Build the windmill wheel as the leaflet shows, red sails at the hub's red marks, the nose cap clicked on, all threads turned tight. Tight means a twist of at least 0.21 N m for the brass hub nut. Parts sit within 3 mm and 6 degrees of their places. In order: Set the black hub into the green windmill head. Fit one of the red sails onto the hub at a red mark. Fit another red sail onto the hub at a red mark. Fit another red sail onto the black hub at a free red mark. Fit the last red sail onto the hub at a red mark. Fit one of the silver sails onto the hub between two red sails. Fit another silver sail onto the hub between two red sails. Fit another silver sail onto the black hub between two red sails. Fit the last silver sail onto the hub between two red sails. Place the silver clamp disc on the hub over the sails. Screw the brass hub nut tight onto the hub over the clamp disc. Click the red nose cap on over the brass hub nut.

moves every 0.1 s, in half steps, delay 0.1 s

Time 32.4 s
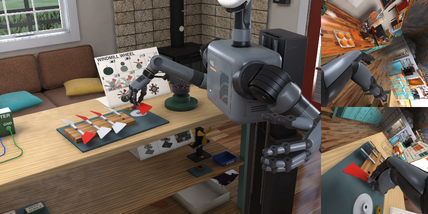C522 R464664679481597513421492439006t516535624i524557625m506558624r487541558e570644667 L556590429402501521519467592096t517513622i529394624m506393625r482393621e633639505

R572480572522502511500e565484477
R575478573516502500500e551476492
R577476569512502493500
R581476567509502491500
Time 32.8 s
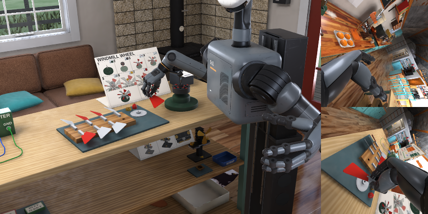C522 R478660693474593527420495440006t516535624i524557625m506558624r487542557e584641662 L556590429402501521519466592096t517513622i529394623m506393625r482393621e633639505

R583478563502502487500
R587478557497504486500
R588478552487502480500
R589476544476502477500
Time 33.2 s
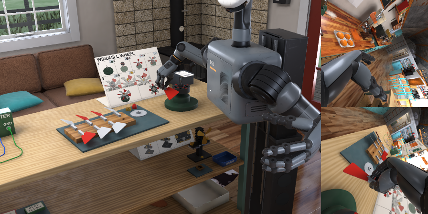C522 R499654708484595528419503441006t516535624i524557625m506558624r487542557e592635662 L556590429402501521519466592096t517513622i529394624m506393625r482393621e633639505

R589478537468502479500
R592482529467500482500
R587490525473500488500
R575498520482500492500
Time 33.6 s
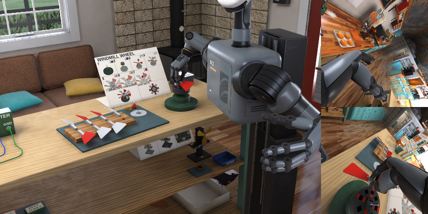C522 R519650715497600507420501440006t516535624i524557625m506558624r487542557e596626667 L556590429402501521519467592096t517513622i529394624m506393625r482393621e633639505

R551510513490500494500
R524518507
R509516504
hold
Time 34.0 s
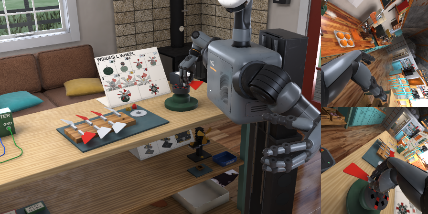C522 R529653717499600500420500441006t516535624i524557625m506558624r487542557e598624666 L556590429402501521519466592096t517513622i529394624m506393625r482393621e633639505

hold
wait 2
R497504499494506501500t505524491r500501500
R496506500491512500500
R497506499
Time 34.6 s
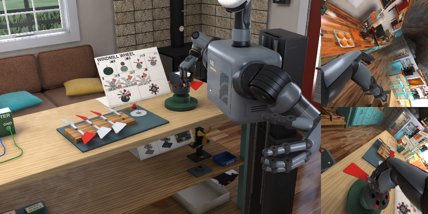C522 R529653717499600499419499442006t516535624i524557625m506558624r487542557e598625666 L556590429402501521519466592096t517513622i529394624m506393625r482393621e633639505

R500506500497502499500
R500506500
R499508498
R500510500
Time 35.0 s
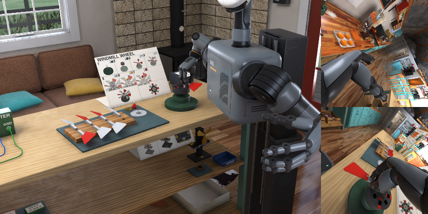C522 R528655717500600495417497445006t518535624i524558625m506558624r486543557e597625666 L556590429402501521519466592096t517513622i529394624m506393625r482393621e633639505

R500514500
R501518502
R501518502
R503516501t502524491i499485494m500490496
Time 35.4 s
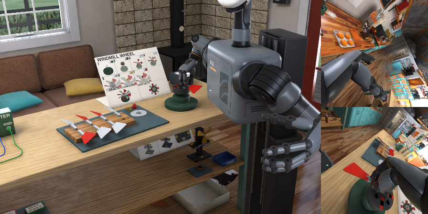C522 R528658717500600495417497445006t518535624i524558625m506558624r486543557e597626665 L556590429402501521519466592096t517513622i529394624m506393625r482393621e633639505

R503510501
R500504500
hold
hold
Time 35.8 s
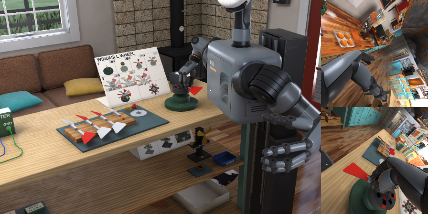C522 R529660717500600496417497445006t517535624i524557625m506558625r486543557e597627665 L556590429402501521519466592096t517513622i529394624m506393625r482393621e633639505

R500502500t502518494i499489496m500492497
Rt501506498i500496499m500497499
Rt500499500i500501500m500501500
Rt500499500i500501500
Rt500499500i500502500m500502500
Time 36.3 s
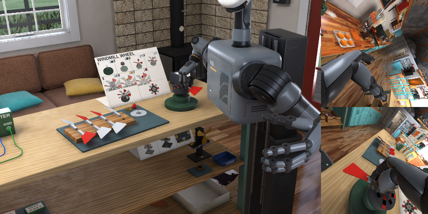C522 R529660717500600496417497445008t517533624i524558625m506559625r486543557e597627665 L556590429402501521519466592096t517513622i529394623m506393625r482393621e633639505

Rt500498500i500502500m500503500
Rt500495499i501507499m500506500r500499501
Ri500505499m500507500r500499505
Rt500498500r500497507
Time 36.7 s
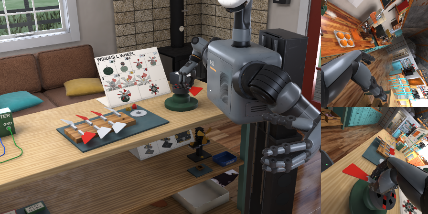C522 R529660717500600496417497445016t517530624i525563625m506562624r487542557e597627665 L556590429402501521519466592096t517513622i529394624m506393625r482393621e633639505

Rm500504501r500498507
R500498500t500501500m500503501r500499505
R500484500i500499500
R496470500m500501501
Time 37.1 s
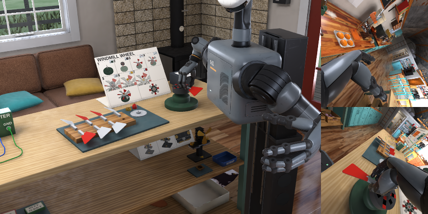C522 R529660717500600495417497445021t517529624i525565624m506567625r487540565e597627665 L556590429402501521519466592096t517513622i529394624m506393625r482393621e633639505

R480460497505500502500m500497500r500500501
R461456492511500503500t500498500i500502500m500499500
R438472484519500505500
R419496479528500509500
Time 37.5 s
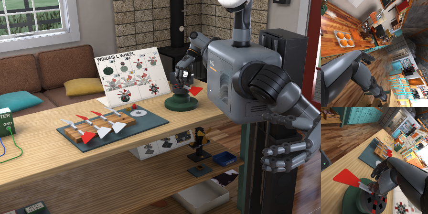C522 R523651717498600501417499445021t517528623i525565624m506566625r487540567e597626667 L556590429402501521519466592096t517513622i529394624m506393625r482393621e633639505

R415508472533498514500i500501500
R416512464533498518500
R416514460528498521500
R411516456521498521500
